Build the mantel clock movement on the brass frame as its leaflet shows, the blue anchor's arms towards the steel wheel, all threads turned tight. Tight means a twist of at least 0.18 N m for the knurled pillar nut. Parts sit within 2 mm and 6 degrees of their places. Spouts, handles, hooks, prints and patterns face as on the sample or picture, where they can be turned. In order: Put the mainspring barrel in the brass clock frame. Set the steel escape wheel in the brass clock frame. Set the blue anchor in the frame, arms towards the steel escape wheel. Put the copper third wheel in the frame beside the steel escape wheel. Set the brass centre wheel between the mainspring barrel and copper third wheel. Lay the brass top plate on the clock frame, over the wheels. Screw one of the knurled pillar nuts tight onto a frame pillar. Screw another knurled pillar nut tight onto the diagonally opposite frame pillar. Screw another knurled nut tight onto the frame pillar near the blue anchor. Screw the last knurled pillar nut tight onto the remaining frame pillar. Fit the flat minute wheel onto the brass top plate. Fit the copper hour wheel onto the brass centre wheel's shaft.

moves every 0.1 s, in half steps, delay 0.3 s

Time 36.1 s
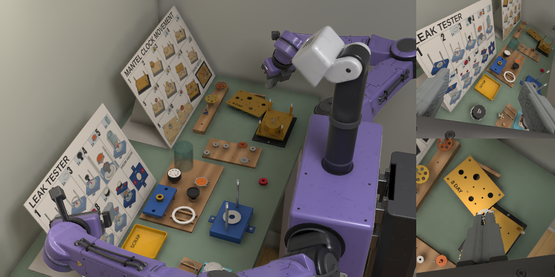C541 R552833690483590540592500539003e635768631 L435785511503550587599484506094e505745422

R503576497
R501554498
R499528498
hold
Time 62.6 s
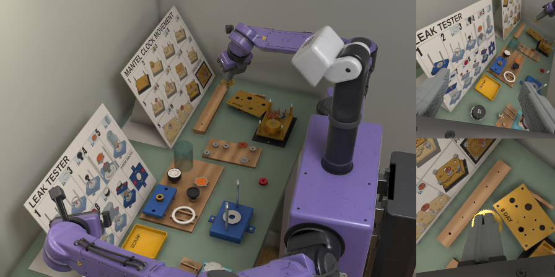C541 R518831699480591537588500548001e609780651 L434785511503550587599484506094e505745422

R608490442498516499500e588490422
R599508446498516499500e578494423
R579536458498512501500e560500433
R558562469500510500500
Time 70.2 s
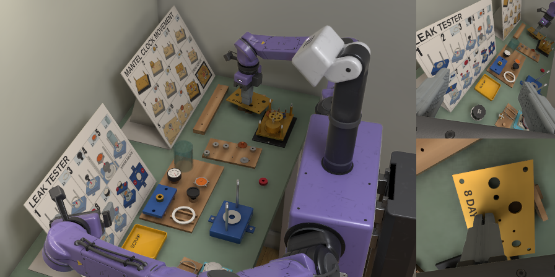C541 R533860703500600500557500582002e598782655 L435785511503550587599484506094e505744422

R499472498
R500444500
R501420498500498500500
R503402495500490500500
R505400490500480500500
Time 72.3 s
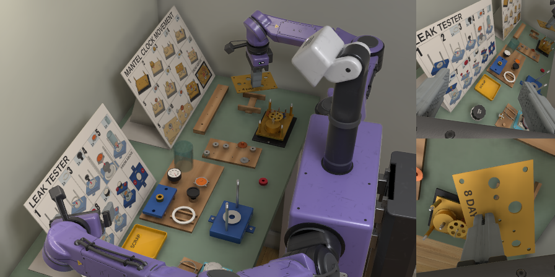C541 R539836693500600500473500596002e612778650 L435785511503550587599484506094e505745422

R513496482500456500500
R511494482500456500500
R511496482500454500500
R511496480500454500500
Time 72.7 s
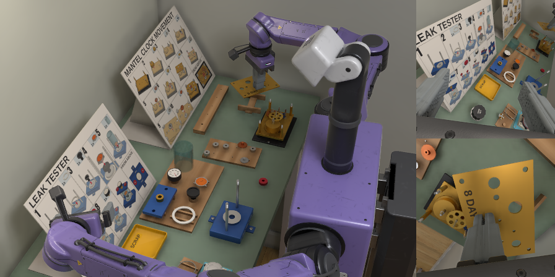C541 R541835690500600500448500585002e615776648 L434785511503550587599484506094e505745422

R511496480500454500500
R511496480500454500500
R513498482500454500500
R511506482500456500500
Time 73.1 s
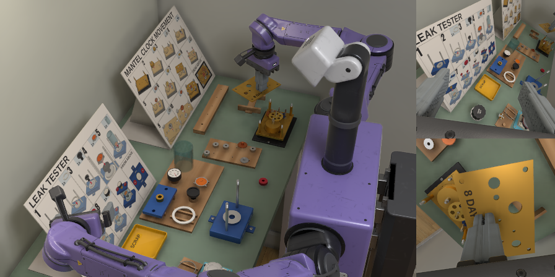C541 R543835687500600500429500571002e617775647 L435785511503550587599484506094e505745422

R511526482500460500500
R508544485500466500500
R505550490500478500500
R503542495
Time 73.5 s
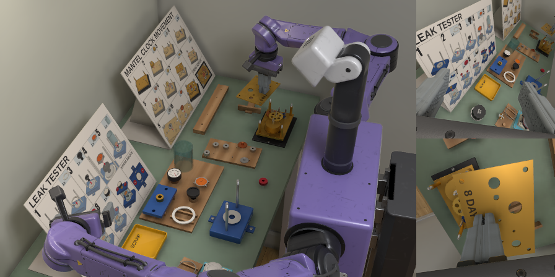C541 R545835684500600500413500549002e619774645 L434785511503550587599484506094e505745422

R501524498500496500500
hold
hold
hold
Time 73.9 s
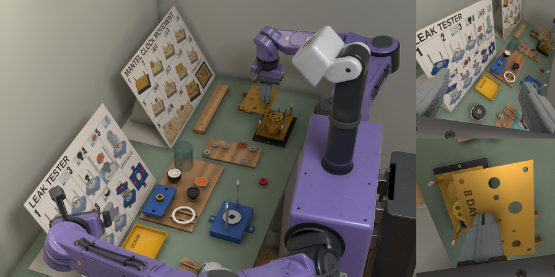C541 R546842682500600500406500535002e620775645 L434785511503550587599484506094e505745422

R508498498
R515500494
R530500489e525484480
R543498483e532486474
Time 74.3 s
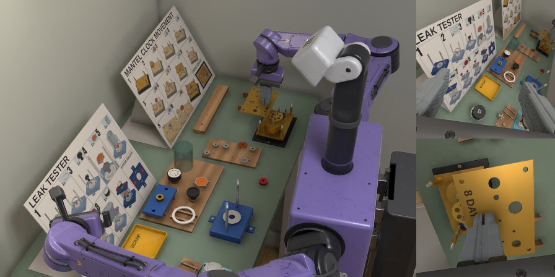C541 R546844682500600500406500534002e620775645 L435785511503550587599484506094e505745422

R551496481e539484468
R553498481
R545504483
R533510486
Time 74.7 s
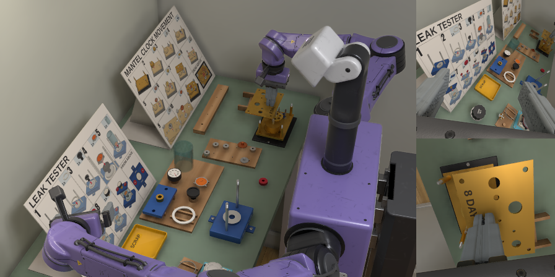C541 R551844680500600500406500534002e623773643 L434785511503550587599484506094e505745422

R521514492
R510514497
R502510499
R500504500501500502500
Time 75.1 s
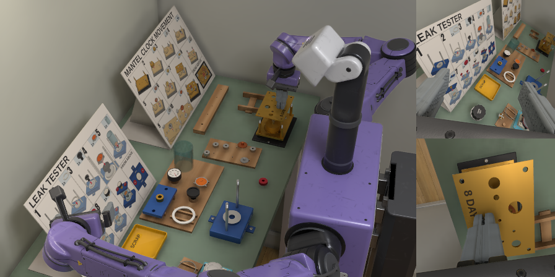C541 R559846677500600500406500534002e630772637 L435785511503550587599484506094e505744422

hold
hold
hold
R499504498500498500500
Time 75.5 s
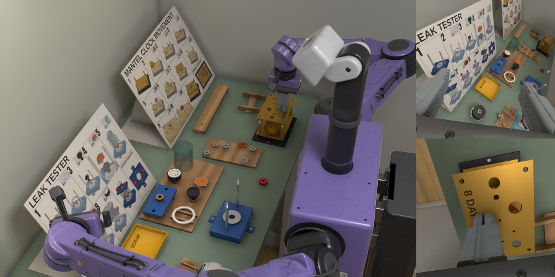C541 R559847677500600500406500534002e630772637 L434785511503550587599484506094e505744422

R499508498
R499512498
R500514500
R500514500
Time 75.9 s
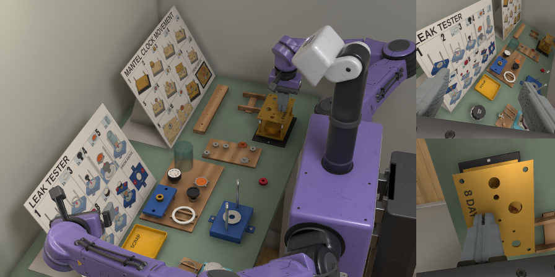C541 R559847677500600500406500534002e630772637 L435785511503550587599484506094e505744422

R500514500
R500514500
R502514499
R502514499
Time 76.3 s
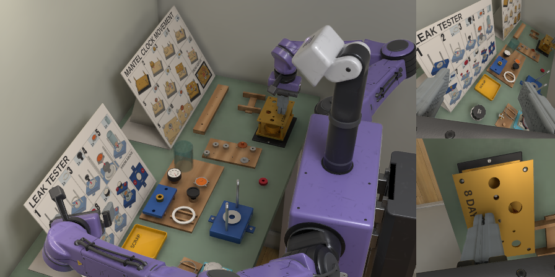C541 R559850677500600500406500533002e630773637 L435785511503550587599484506094e505744422

R500510500
hold
R499502498
hold
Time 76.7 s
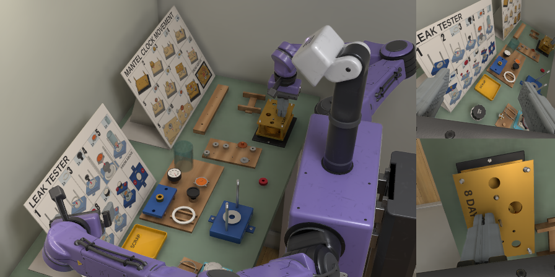C541 R559853677500600500406500533002e630773638 L435785511503550587599484506094e505744422

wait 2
R500502500500500500510
R500502500500500500508
R500500500
R500490500
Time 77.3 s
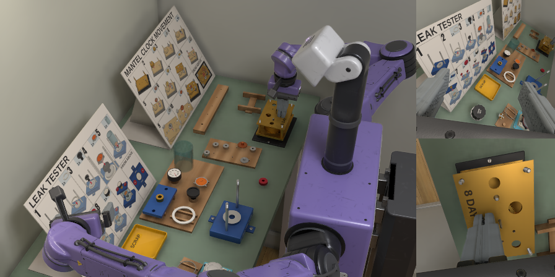C541 R559853677500600500406499533002e630774638 L435785511503550587599484506094e505744422

R500476500
R498448499
R490424495500500500534
R473420485500502500500
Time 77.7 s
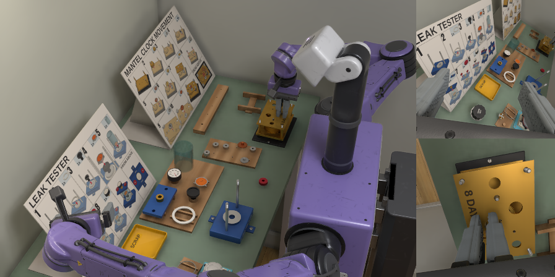C541 R559853677500600500406500533010e630774638 L435785511503550587599484506094e505744422

R449430475500504500500
R422462460499504498500
R400488450499506498500e445506547
R386512444500506500500
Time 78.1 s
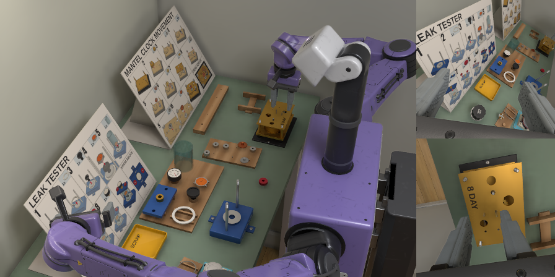C541 R557841676499600501406499534044e630772637 L435785511503550587599484506094e505744422

R381520441500508500500
R381524441
R380524439498508501500
R381524441
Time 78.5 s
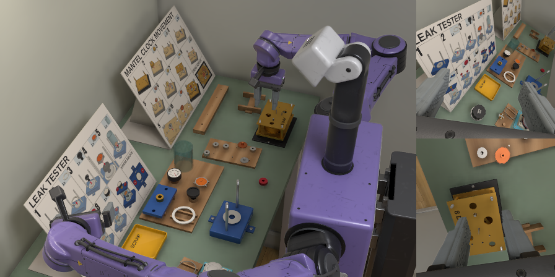C541 R540839667500600501407500537044e619774646 L434785511502550587599484506094e505745422

R381524441501508502500
R383528442501506502500
R390532444501508502500
R412546455
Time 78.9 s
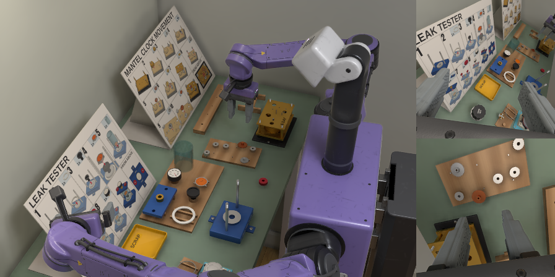C541 R522842658501600500409501541044e605778653 L435785511502550587599484506094e505745422

R437558468
R466558483
R488548493
R498528499
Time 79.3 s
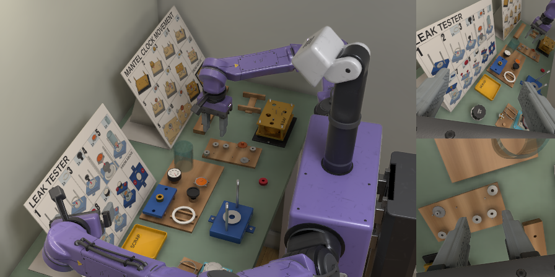C541 R504848649500600500410500544044e587784657 L434785511502550587599484506094e505745422

hold
hold
hold
R501512502500502500490
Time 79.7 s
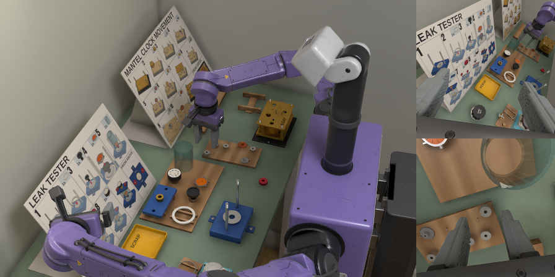C541 R499856646500600500410500545044e581786657 L434785511503550587599484506094e505745422

R501524502
R501540502
R500546500
R500542500
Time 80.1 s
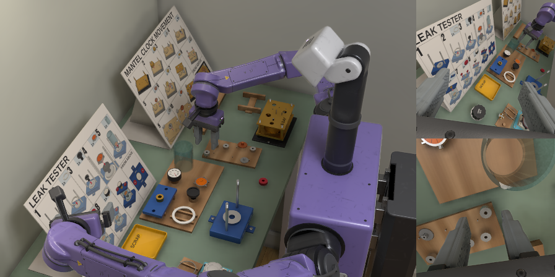C541 R499857646500600500411500545034e581786657 L434785511503550587599484506094e505745422

R500532500
R500518500
hold
hold
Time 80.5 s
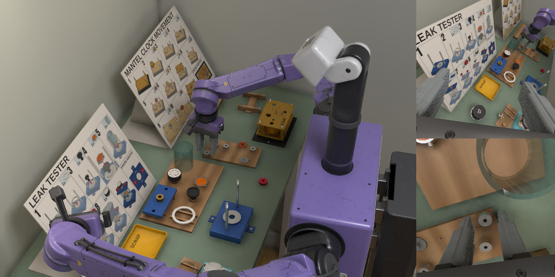C541 R499864646500600500411500545034e580788657 L434785511503550587599484506094e505745422

R500500500500500500466
hold
hold
hold
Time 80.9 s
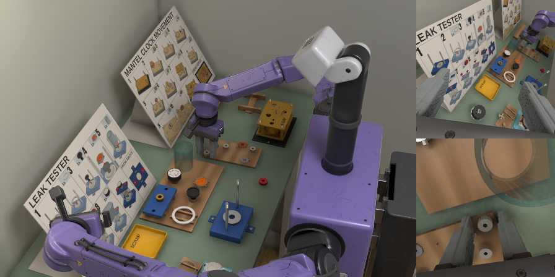C541 R499866647500600500411500545034e580788657 L435785511503550587599484506094e505745422

hold
R500494500
R500488500
R500478500
R502472499
R502472499
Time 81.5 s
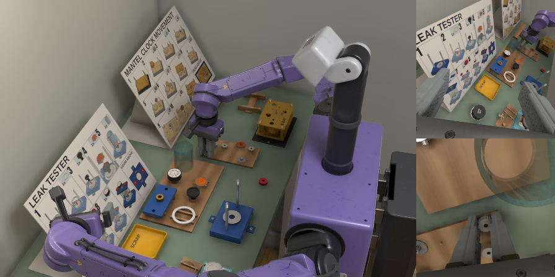C541 R499866646500600500411500545018e580788657 L434785511503550587599484506094e505745422

R500476500
hold
R498492501
hold
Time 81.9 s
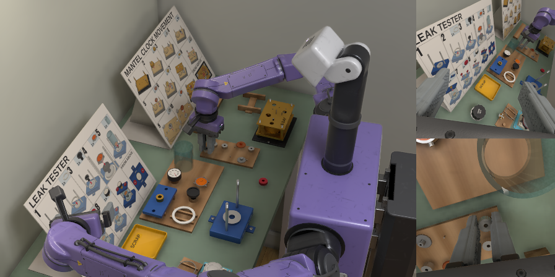C541 R499862647500600500411500545018e581787657 L434785511503550587599484506094e505745422

hold
hold
R502490499
R502476499
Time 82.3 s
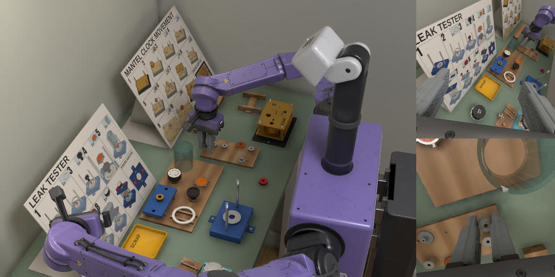C541 R499860647500600500411500545018e581787657 L434785511503550587599484506094e505745422

R509452502500496500500
R518432505500492500500
R543426511500482500500
R565434516500474500500
R587454521500464500500
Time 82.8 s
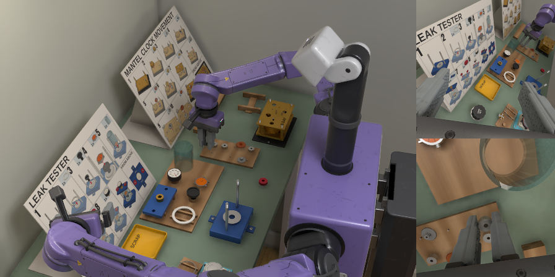C541 R500857647500600500411500545018e582786657 L434785511503550587599484506094e505745422

R601472525500460500500e603468476
R608484527500456500500e609464468
R608488527500456500500
R610490526498456501500
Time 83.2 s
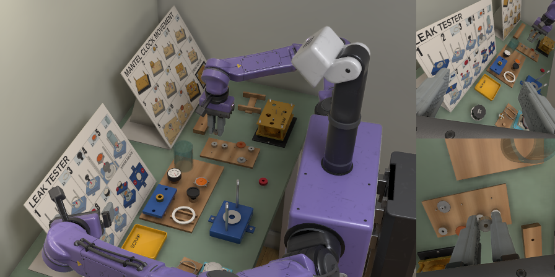C541 R511845650499600500404499530018e597781655 L434785511503550587599484506094e505745422

R607488525498456501500
R608488527499456502500
R608488527501456502500
R607490525500456500500e580464431
